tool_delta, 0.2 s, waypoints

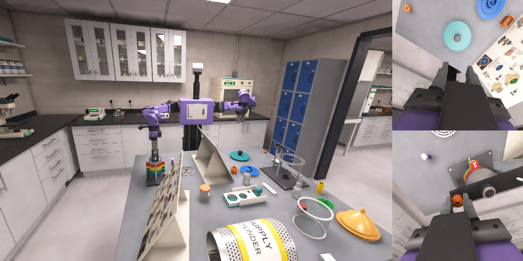R -257 459 992, 0 100 0, 7 0 -100, 27. L 367 334 1272, 0 100 1, -78 0 -63, 44. Base. Camera 646, 1 32 95, 100 -4 0

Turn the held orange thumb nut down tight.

R501500500500500572496 L500500500 B500500500
